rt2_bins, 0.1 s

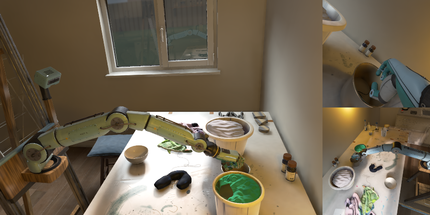R 1150 89 108, 31 3 -95, 94 10 31, 11, tips 17 28 107, 17 65 108, 7 43 73, -10 41 63, -22 40 56. Camera 1064 -928 868, -22 90 -38, 97 20 -9

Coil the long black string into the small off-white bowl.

0 128 128 129 128 128 128 224 128 128 128 128 128 128 128 128 128 128 128 128 128 128 128
